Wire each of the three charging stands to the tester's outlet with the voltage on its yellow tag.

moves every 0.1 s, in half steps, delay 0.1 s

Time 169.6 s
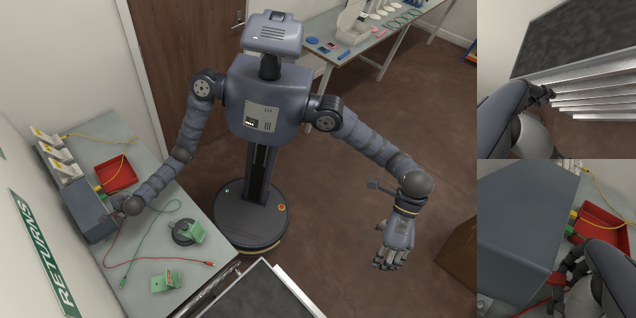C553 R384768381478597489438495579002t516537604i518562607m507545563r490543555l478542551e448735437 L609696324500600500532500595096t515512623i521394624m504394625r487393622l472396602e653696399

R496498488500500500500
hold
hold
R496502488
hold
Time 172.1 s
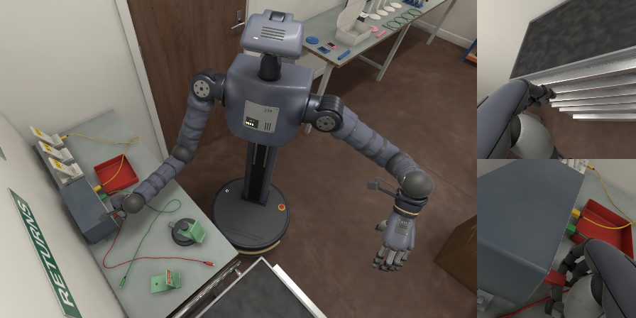C553 R384768381481597486435498576002t518536604i518562606m507545563r490543555l478542551e448736438 L609696323500600500532500595096t515512623i521394624m504394625r487393622l472396602e653696399

R492498497502502501500
R492498495
hold
R493498496499500502500
hold
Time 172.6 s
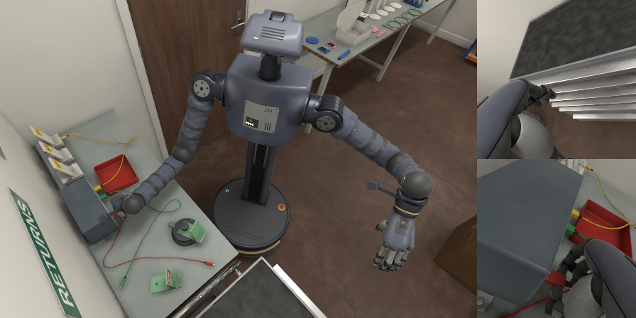C553 R384768381480597487436497577002t517536604i518562606m507545563r490543555l478542551e448736438 L609696323500600500532500595096t515512623i521394624m504394625r487393622l472396602e653696399

hold
R493498493500502500500
R492500490502504501500
R492500486503504502500
R494500484
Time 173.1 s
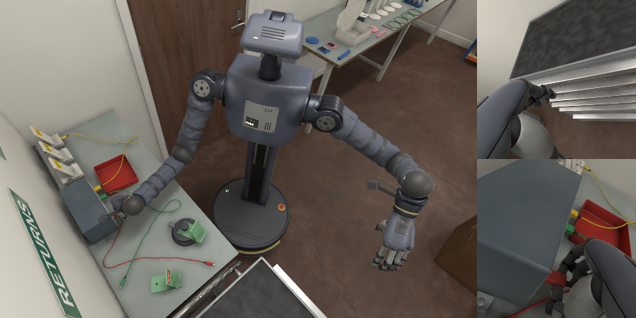C553 R384768381479597489438495578002t517537604i518562606m507545563r490543555l478542551e448735436 L609696324500600500532500595096t515512623i521394624m504394625r487393622l472396602e653696399

R495500485501502503500
R494498487
R489498491500500500500
R483498496
R482498498
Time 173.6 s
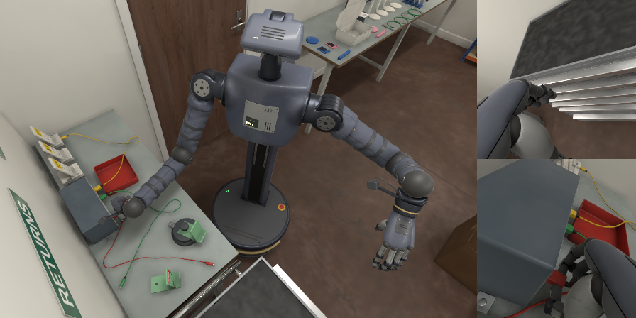C553 R384768380478597490439494579002t518536604i518562606m507545563r490543555l478542551e448735435 L609696323500600500532500595096t515512623i521394624m504394625r487393622l472396602e653696399

R483498496e486494500
R487500494
R490500489
R490500489500500500500
hold
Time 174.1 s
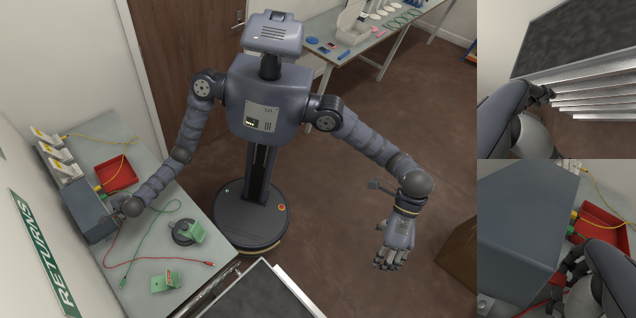C553 R384768381477597490439494579002t517537604i518562606m507545563r490543555l478542551e447734436 L609696324500600500532500595096t515512623i521394624m504394625r487393622l472396602e653696399

R489498491
L497500498
hold
R485498493500500500500
R482498495
R480498494
R482498491500502500500t506526481i507471480
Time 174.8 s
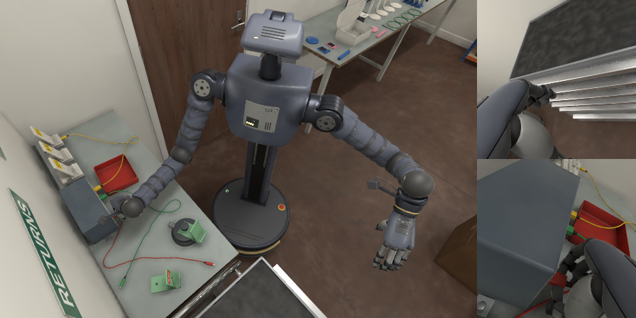C553 R383768381477597490439494579002t516537604i518562606m507545563r490543555l478542551e447734436 L610696324500600500532500595096t515512623i521394624m504394625r487393622l472396602e653696399

R487498487
R493498481
Rt507524483
hold
R489498488
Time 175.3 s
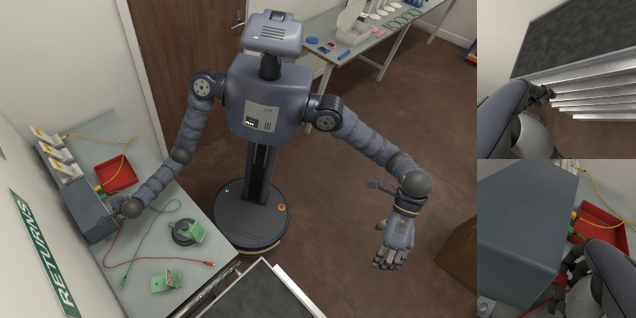C553 R383768380477597490441494580001t514539603i518564607m507545563r490543555l478542551e447734435 L609696324500600500532500595096t515512623i521394624m504394625r487393622l472396602e653696399

R487500491
hold
hold
hold
R491498487
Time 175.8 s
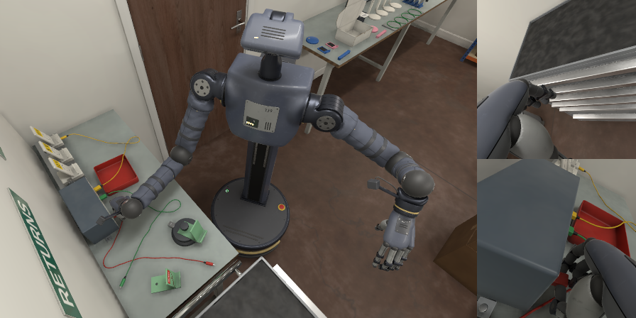C553 R383768380477597490441494580000t513539603i518564607m507545563r490543555l478542551e447734435 L609696324500600500532500595096t515512623i521394624m504394625r487393622l472396602e653696399

R495498482
R494500480
R494500480
hold
R492498483
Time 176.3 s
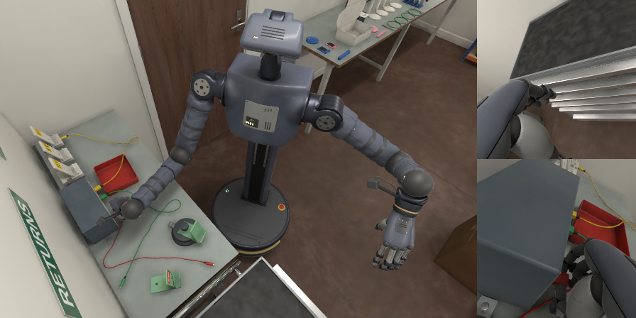C553 R383768380477597491441494581000t513540602i518565607m507545563r490543555l478542551e447734434 L609696324500600500532500595096t515512623i521394624m504394625r487393622l472396602e653696399

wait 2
R494498480500500500500
R495498478
R496498476498500499500
hold
R493496481498500499500
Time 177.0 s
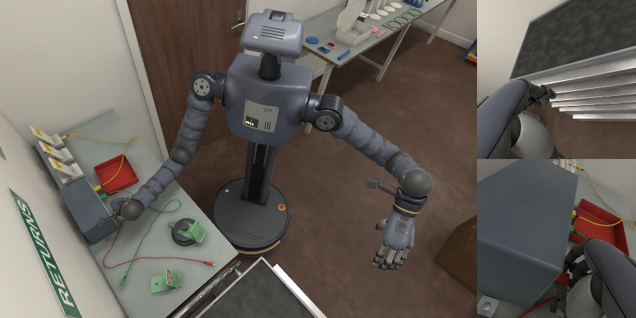C553 R383768379477597491443494582000t514541602i517566607m507545563r490543555l478542551e447733433 L609696324500600500532500595096t515512623i521394624m504394625r487393622l472396602e653696399

R492496483498498499500
R491496485
hold
hold
R488498485498500499500
R487496487497504498500
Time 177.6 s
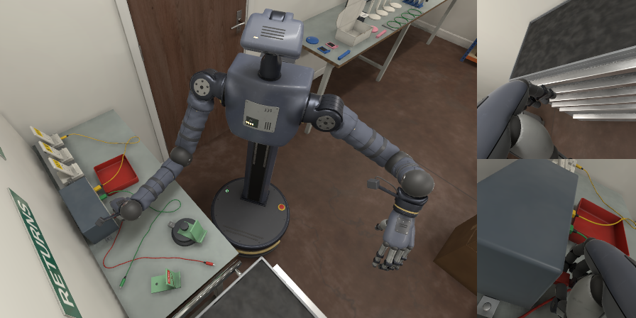C553 R383768379477597491443494582000t513541602i517566607m507545563r490543555l478542551e447733432 L609696324500600500532500595096t515512623i521394624m504394625r487393622l472396602e653696399

R484496488495504497500
R483498489497502498500
R485498486498502499500
R487498483
L493500496
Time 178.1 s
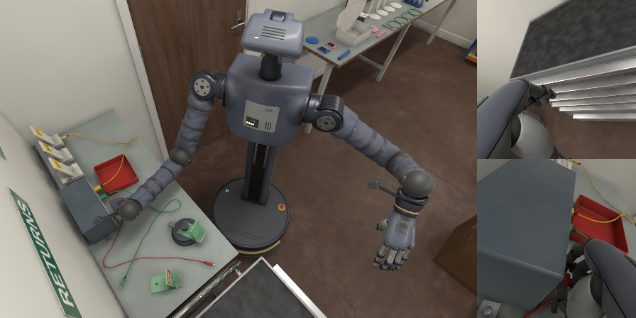C553 R383768379478597490447497585000t512541602i517566607m507545563r490543555l478542551e447732431 L610696324500600500532500595096t515512623i521394624m504394625r487393622l472396602e653696399

R490498482500498500500
L496502495
hold
R488496485t509520486i508467478
hold
hold
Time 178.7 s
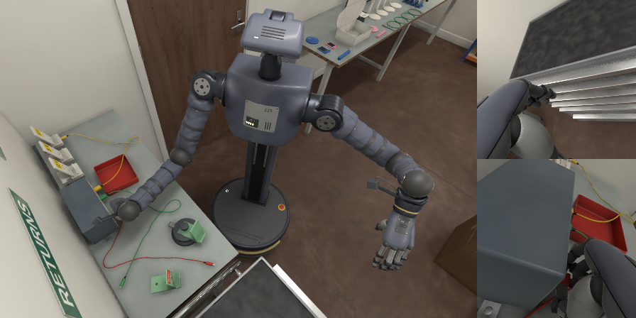C553 R383768379477597490447496585000t512541602i517566607m507545563r490543555l478542551e447732431 L609696324500600500532500595096t515512623i521394624m504394625r487393622l472396602e653696399

R488494485503498502500
R486492484506498506500
R486492484504498505500
R488494485
R488498485495498497500
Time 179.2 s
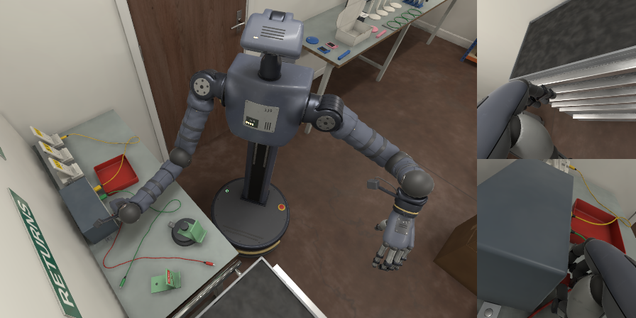C553 R383768379475597494448492585000t512541602i517566607m507545563r490543555l478542551e447732430 L609696324500600500532500595096t515512623i521394624m504394625r487393622l472396602e653696399

R488502485489498491500
R488504485489498491500
R490500486492498495500
R490498486498498499500
R488496485505498503500
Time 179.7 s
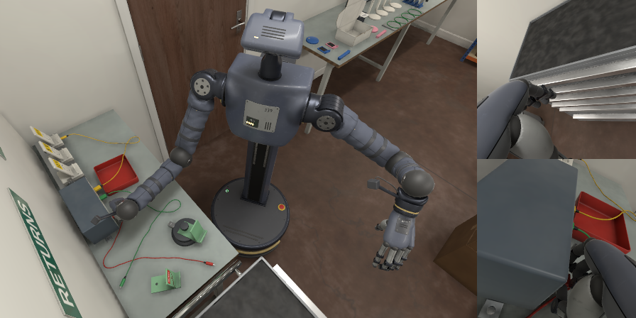C553 R382768379479597489447499585000t513541602i517566607m507545563r490543555l478542551e447732431 L609696324500600500532500595096t515512623i521394624m504394625r487393622l472396602e653696399

R488494485
hold
R490494486500498500500
hold
hold
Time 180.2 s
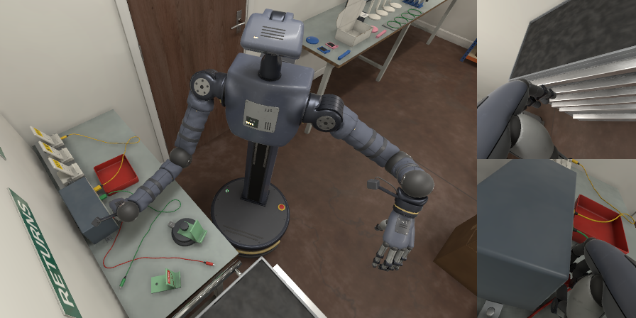C553 R382768379477597491447496585000t513541602i517565607m507545563r490543555l478542551e447732430 L609696324500600500532500595096t515512623i521394624m504394625r487393622l472396602e653696399

R488494485502496504500
R487494487506496506500
R487494487
R488494485
R485496486495498497500
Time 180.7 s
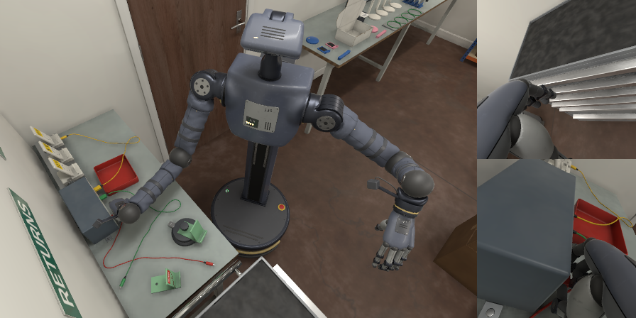C553 R382768379475597493447492584000t513541602i517565607m507545563r490543555l478542551e447732430 L609696324500600500532500595096t515512623i521394624m504394625r487393622l472396602e653696399

R485500486492498495500
hold
R487496487500498500500
hold
hold
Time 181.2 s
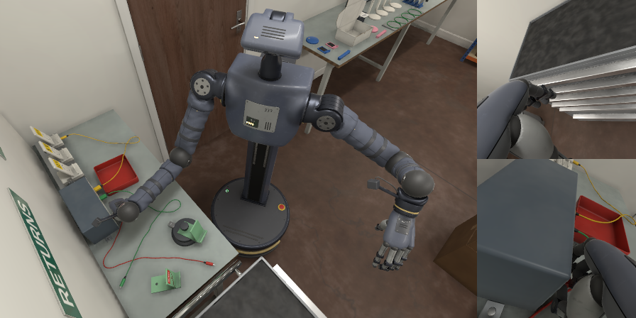C553 R382768378477597491447495585000t513541602i517565607m507545563r490543555l478542551e447732430 L609696324500600500532500595096t515512623i521394624m504394625r487393622l472396602e653696399

hold
R489496491498496499500
R493496496498494499500
R496496500498494499500
R498496503501494498500
R500498504501494498500
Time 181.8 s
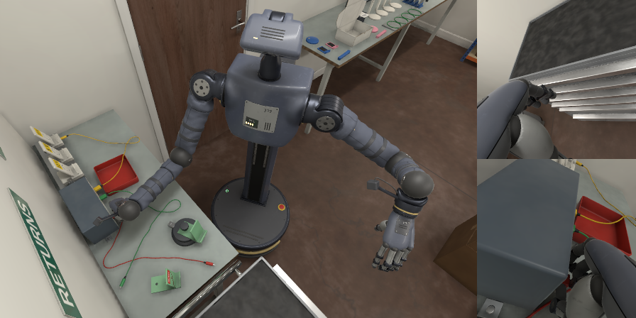C553 R382768379477597489444496583000t514540603i518565607m507545563r490543555l478542551e447733433 L609696323500600500532500595096t515512623i521394624m504394625r487393622l472396602e653696399

R501498506
R500498507
R502498508t506522484
hold
hold
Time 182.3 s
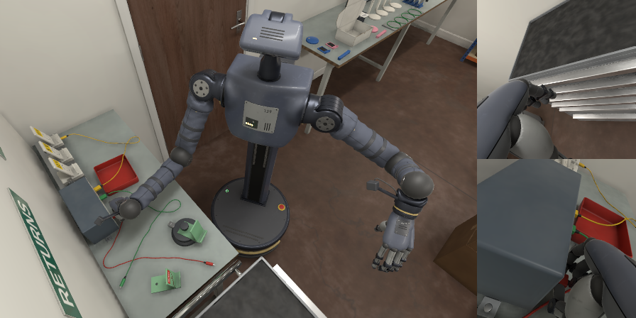C553 R383768379478597489442496581001t516539603i518564607m507545563r490543555l478542551e447734434 L609697323500600500532500595096t515512623i521394624m504394625r487393622l472396602e653696399

L501498503
hold
R501498506t504519489i505475486
R502500501500500500500t501507497i501490497
Rt500499500i500501500
R503502499t501499500i500502499
Rt501498499i500504499
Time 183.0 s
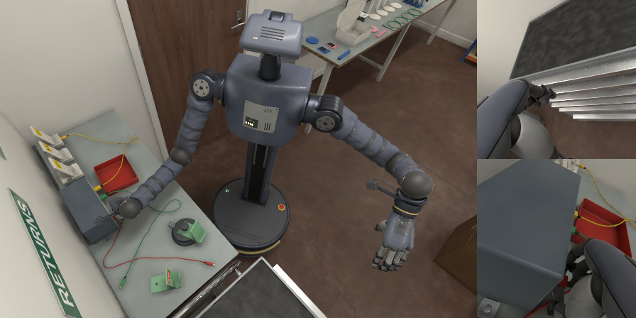C553 R382768379478597489442496581004t515536604i518565608m507545563r490543555l478542551e447734434 L609696323500600500532500595096t515512623i521394624m504394625r487393622l472396602e653696399

Rt500497501
R500500500i500502499 L502500501
R502492501t500499500
R503486502t501496501i500499500m500499504r500499502l500499501
R508478503500498500500t501495501m500500506r500498506l501498505
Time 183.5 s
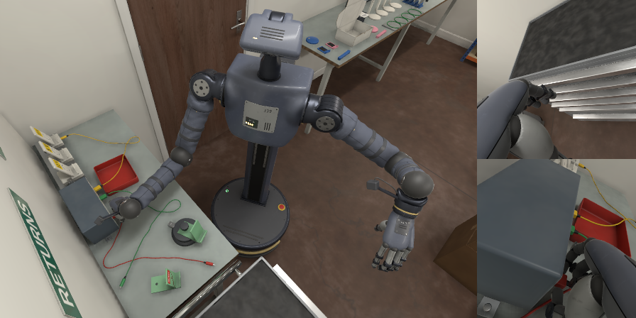C553 R383766380478597489442496581009t516532605i518568607m507544565r490543557l478542552e447734434 L609696323500600500532500595096t515512623i521394624m504394625r487393622l472396602e653696399

R515472498500496500500m500500506r500498506e497504508
R532470487499488502500m500499504e504506509
R549474472497480501500m500499503r500500502l500500502
R560482455497472501500t501499501m500499503r500500502l500499502
R560488439497466501500m500500503r500500502l500499503
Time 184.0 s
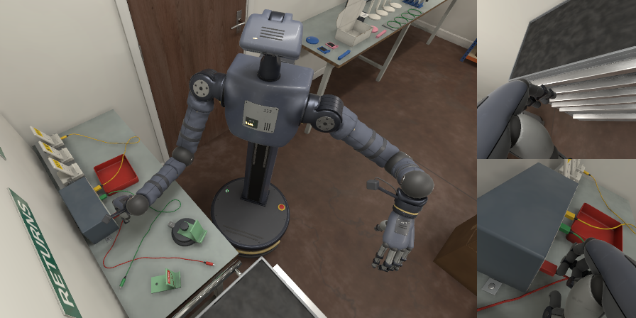C553 R395760372480597483428497570012t517528606i518567607m507543572r490541563l478539557e450735435 L609696323500600500532500595096t515512623i521394624m504394625r487393622l472396602e653696399

R551496423497464501500t501499501r500500502
R539502413496464500500t500499500m500500502r500500502
R532506409496462500500t500499500
R529508407496462500500r500499501l501500501
R521510404496466500500r500499501e490478463
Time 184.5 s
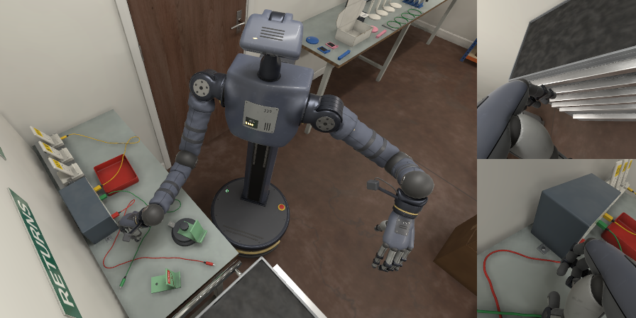C553 R405761347487596475409499542013t517527606i518567607m507543574r490541565l479539559e453733427 L609696323500600500532500595096t515512623i521394624m504394625r487393622l472396602e653696399

R514514404496470500500e474468459
R498518413496478500500e476462456
R486520422496486500500e487460449
R483520434497490498500
R482516446498492499500
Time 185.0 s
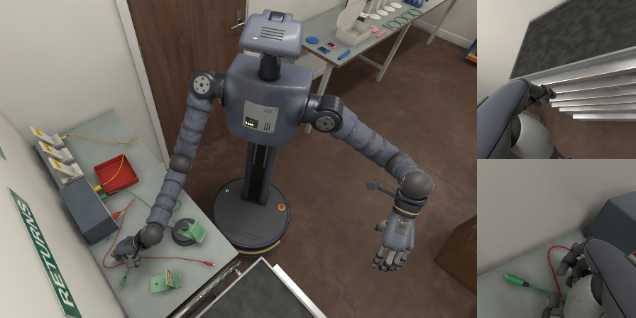C553 R404765327492595471404500527013t517527606i518567607m507543574r490540566l479539560e449723414 L609696323500600500532500595096t515512623i521394624m504394625r487393622l472396602e653696399

R485512460
R491510470
R494506484499498502500
hold
R499500502500500500500
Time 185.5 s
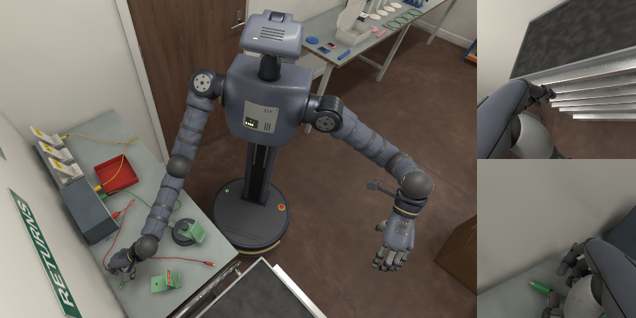C553 R402768320492595470403499524013t517527606i518567607m507543574r490540566l479539560e450717408 L609697323500600500532500595096t515512623i521394624m504394625r487393622l472396602e653696399

hold
R498502499
R496518495
R495534490498502499500
R496540488
R496538491
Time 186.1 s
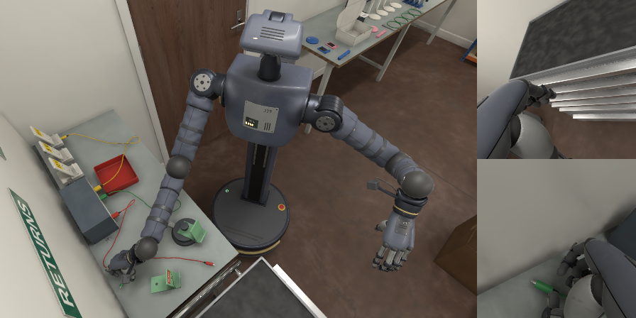C553 R401772319493595470403500525013t517527606i518567607m507543574r490540566l479539560e450714404 L609696323500600500532500595096t515512623i521394624m504394625r487393622l472396602e653696399

R498532496
R500522500
R500510500
hold
hold
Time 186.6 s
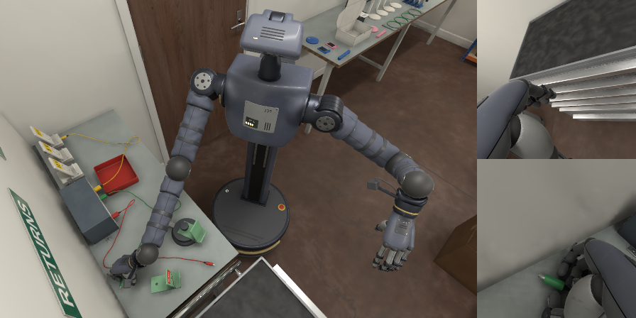C553 R401778318492595469403500525013t517527606i518567607m507543574r490540566l479539560e451710401 L609696323500600500532500595096t515512623i521394624m504394625r487393622l472396602e653696399

Rt500499501
Rt500503501i500497501
Rt500504501i500496501
Ri500495501
Rt500503500i500495500
Rt500502500i501495500
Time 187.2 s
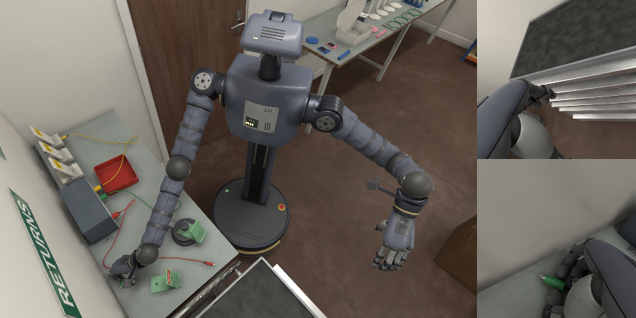C553 R401778318492595469403500525007t518531606i518562608m507543574r490540566l479539560e451710401 L609696323500600500532500595096t515512623i521394624m504394625r487393622l472396602e653696399

Rt500502500i501495500
Rt500502500i501495500
Rt500503500i500495500
Rt499500500i499500500
Rt501511495i502490494m500500498r500500499l500500499
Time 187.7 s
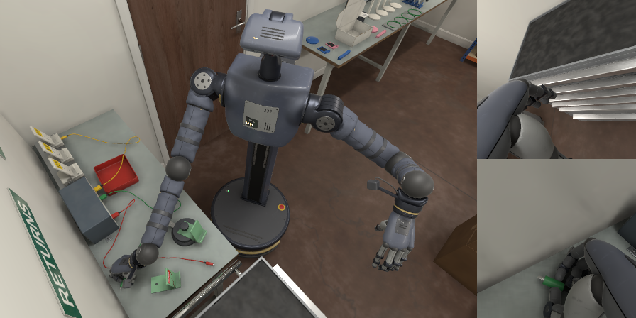C553 R401778318492595469403500525002t518533606i519557608m507543574r490540566l479539560e451710401 L609696323500600500532500595096t515512623i521394624m504394625r487393622l472396602e653696399

Rt503522486i505481485m500500497r500500497l500500497
Rt504529479i506475478m500500497
Rt504528480m500500497r500500497l501500497
Rt504528480i506474479m500500497r500500497l501501497
Rm500500497
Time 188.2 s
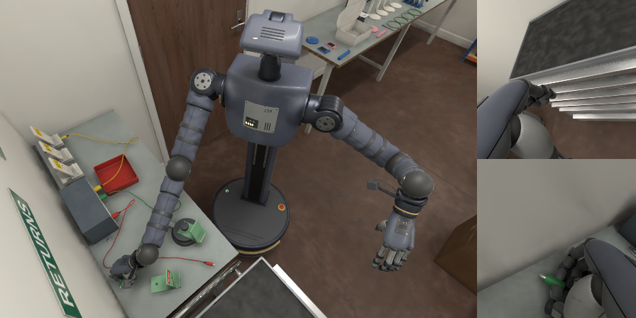C553 R401778318492595469403500525000t518537605i519556606m507543570r490540562l479539556e451710401 L609696323500600500532500595096t515512623i521394624m504394625r487393622l472396602e653696399

Rm500500497r500500497l500500498
Rm500500497r500500497l500500498
hold
Rm500500497r500501498l500501498
R499500502
